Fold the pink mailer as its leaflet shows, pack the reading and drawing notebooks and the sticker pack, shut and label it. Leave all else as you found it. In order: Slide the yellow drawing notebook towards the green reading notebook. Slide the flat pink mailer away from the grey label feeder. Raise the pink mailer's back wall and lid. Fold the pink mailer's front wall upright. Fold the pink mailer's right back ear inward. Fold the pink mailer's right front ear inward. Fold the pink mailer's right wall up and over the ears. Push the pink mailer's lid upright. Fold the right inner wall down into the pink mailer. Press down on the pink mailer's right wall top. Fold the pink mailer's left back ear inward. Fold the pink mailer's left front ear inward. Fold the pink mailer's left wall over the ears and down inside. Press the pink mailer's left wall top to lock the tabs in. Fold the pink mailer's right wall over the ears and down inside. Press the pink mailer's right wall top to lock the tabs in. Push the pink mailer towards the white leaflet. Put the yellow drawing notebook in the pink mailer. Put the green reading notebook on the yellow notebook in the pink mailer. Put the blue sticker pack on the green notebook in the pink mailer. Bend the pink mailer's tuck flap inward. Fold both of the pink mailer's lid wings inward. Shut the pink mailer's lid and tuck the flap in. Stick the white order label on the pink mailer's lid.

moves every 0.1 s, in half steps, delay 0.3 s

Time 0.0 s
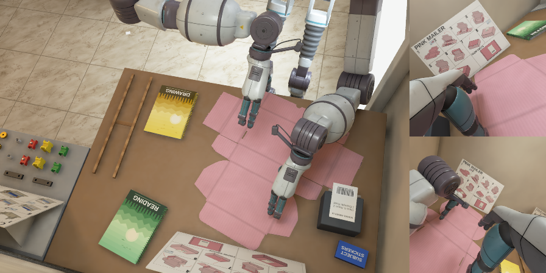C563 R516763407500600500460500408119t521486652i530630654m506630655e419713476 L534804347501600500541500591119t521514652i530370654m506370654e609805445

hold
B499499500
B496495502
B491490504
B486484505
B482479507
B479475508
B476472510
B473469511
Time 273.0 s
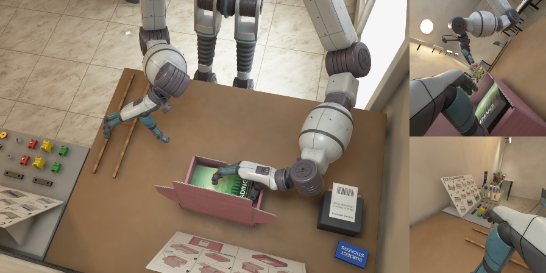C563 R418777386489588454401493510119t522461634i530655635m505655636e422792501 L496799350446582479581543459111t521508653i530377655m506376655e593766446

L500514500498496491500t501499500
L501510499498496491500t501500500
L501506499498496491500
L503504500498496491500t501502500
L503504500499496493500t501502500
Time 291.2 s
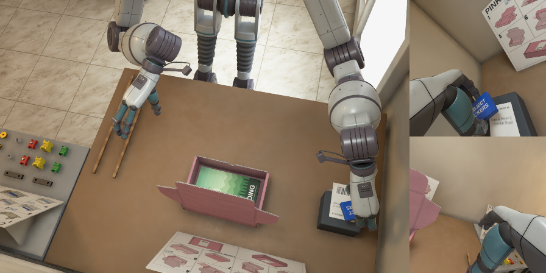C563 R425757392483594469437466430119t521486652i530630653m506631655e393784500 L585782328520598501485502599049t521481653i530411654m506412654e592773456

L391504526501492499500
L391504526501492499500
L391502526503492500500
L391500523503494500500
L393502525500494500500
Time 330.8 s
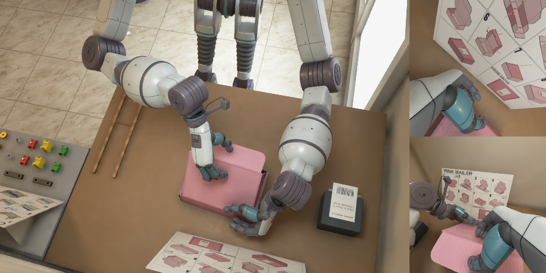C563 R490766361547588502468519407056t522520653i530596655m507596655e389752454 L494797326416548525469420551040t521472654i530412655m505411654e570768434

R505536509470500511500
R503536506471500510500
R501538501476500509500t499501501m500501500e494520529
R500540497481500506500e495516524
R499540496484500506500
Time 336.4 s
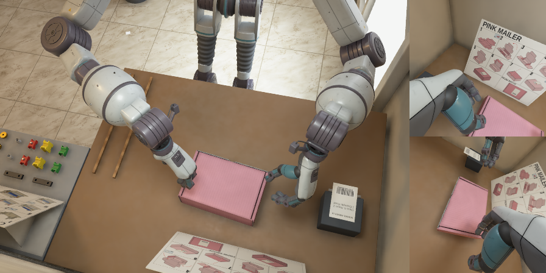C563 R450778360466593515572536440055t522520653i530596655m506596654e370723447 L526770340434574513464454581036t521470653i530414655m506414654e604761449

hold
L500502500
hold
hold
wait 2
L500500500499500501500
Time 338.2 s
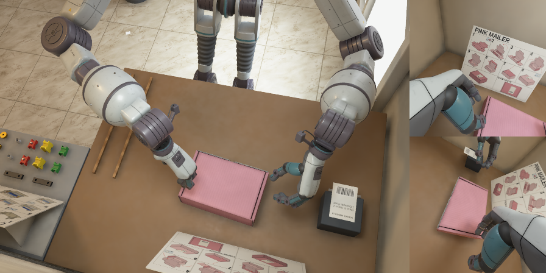C563 R450779360466593515572536440055t522520653i530596655m506596654e371723447 L529775343434575509479470593036t521470653i530414655m506414654e606766459

L543518518465512494500e514518571
L550516519465512491500e514514574
L556514520462510488500e515510576
L561510520461508484500e516506577
L564512523463506483500e515504579
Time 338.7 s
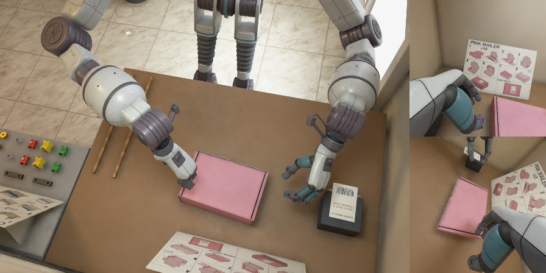C563 R450779360466593515572536440055t522520653i530596655m506596654e371723447 L539780346438578495492500600036t521470653i530414655m506414654e609771476

L568504521463504480500e514502577
L570502523464500479500e514498574
L571504524466500477500e515494573
L571496524468500477500e514492569
L568492524471498475500e513488561
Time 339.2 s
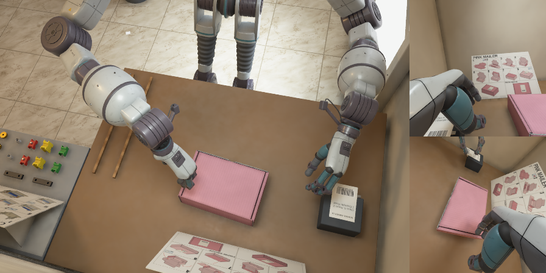C563 R450778360466593515572536440055t522520653i530596655m506596654e371723447 L557782351451582470501535594036t521470653i530414655m506414654e613772496

L563494524474496475500e510488558
L558492522477496478500e509488551
L554492521480496481500e509488546
L547492519484496482500e507490540
L538490514485496484500e506490530
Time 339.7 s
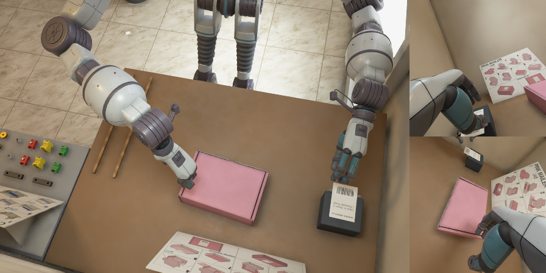C563 R450778360466593515572536440055t522520653i530596655m506596654e371723447 L576780356470579447511558581036t521470653i530414655m506414654e617769514

L529492511488498487500e503492524
L519496509493498493500e502496517
L510496505496498496500e500498508
L504500502e500500503
Le499500499
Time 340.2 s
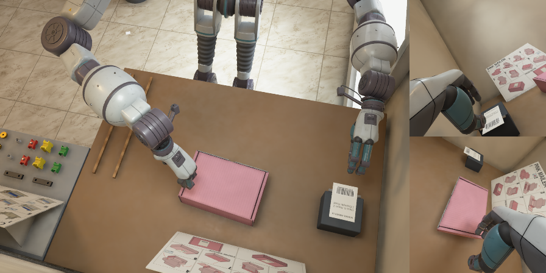C563 R450778360466593515572536440055t522520653i530596655m506596654e371723447 L587777360482575436518567572036t521470653i530414655m506414654e619766524

hold
hold
R500500500
Le480518499
Le460534498
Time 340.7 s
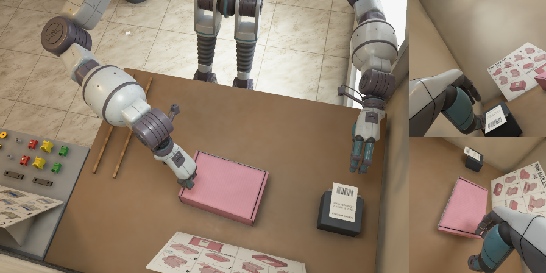C563 R450778360466593515572536440055t522520653i530596655m506596654e371723447 L588777360484574435518567572036t521470653i530414655m506414654e619766526

Le451542496
Le451540494
Le465528497
L499498499500500500500
hold
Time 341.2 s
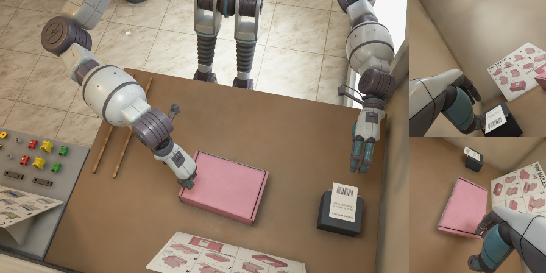C563 R450778360466593515572536440055t522520653i530596655m506596654e371723447 L588777361484574435518567572036t521470653i530414655m506414654e613772525

hold
hold
hold
L499540499
L496578496500502500500
L493588490
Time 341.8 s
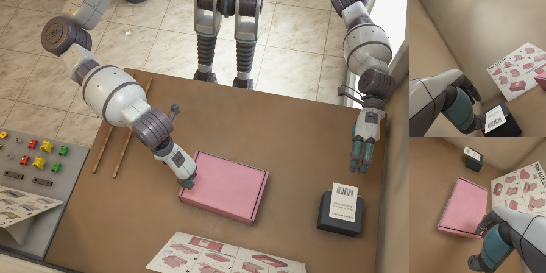C563 R450778360466593515572536440055t522520653i530596655m506596654e371723447 L588777360484574435518567572036t521470653i530414655m506414654e608775525

L495570483e509496486
L493550474
L489532467
L488514463
L490504460
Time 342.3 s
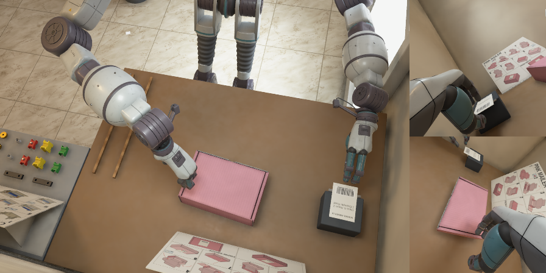C563 R451778360466593515572536440055t522520653i530596655m506596654e371723447 L586794358483574435519567572036t521470653i530414655m506414654e611773524

L490502460
L490502463
L493502477
hold
hold
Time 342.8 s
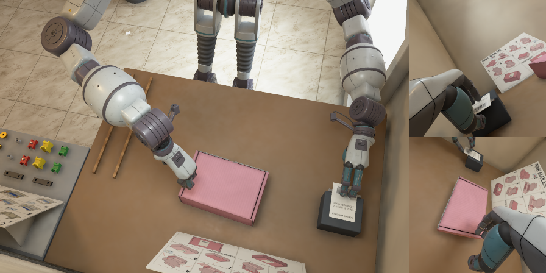C563 R450778360466593515572536440055t522520653i530596655m506596654e371723447 L583797347483574435519567572036t521470653i530414655m506414654e609776514

hold
hold
hold
L501498501t500498500i500503500m500503500
L501498504t500496500i500505500m500505500
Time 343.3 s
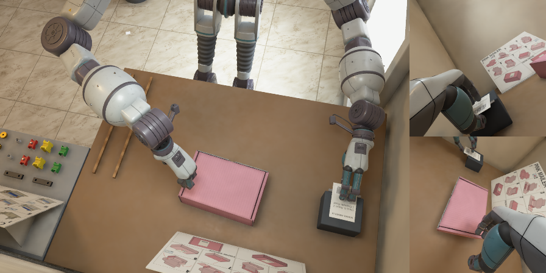C563 R450778360466593515572536440055t522520653i530596655m506596654e371723447 L583797346483574435519567572036t521470653i530414655m506414654e608777511

L501496504i500505500
L501496504t500497500i500505500m500505500
L501496504t500497500i500505500m500505500
L501498504t500497500i500505500m500505500
L501496504t500497500i500505500m500505500
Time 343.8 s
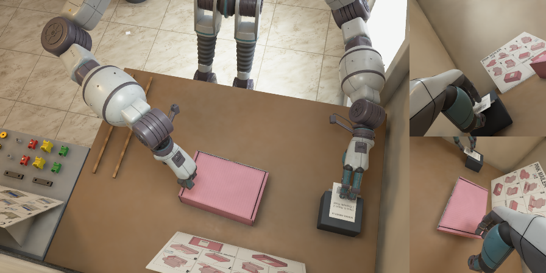C563 R450778360466593515572536440055t522520653i530596655m506596654e371723447 L583797346483574435519567572027t522467653i530419655m506418654e608777512

L501496504t500497500i500505500m500505500
L501496504t500497500i500505500m500505500
L501498504t500496500i500506500m500505500
Lt500496500i500506500m500505500
L501500501t499496500i500506500m500505500
